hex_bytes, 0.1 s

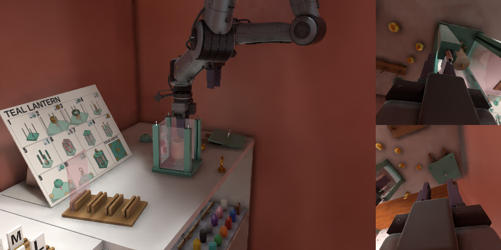R 105 277 1445, 0 100 0, 54 0 84, 40. L -17 415 1231, 0 100 -1, -32 0 -95, 24. Base. Camera 522, 0 30 96, 100 0 0

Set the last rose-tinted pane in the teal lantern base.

8008008008008008009277FF8007CD800800800BF4800800800
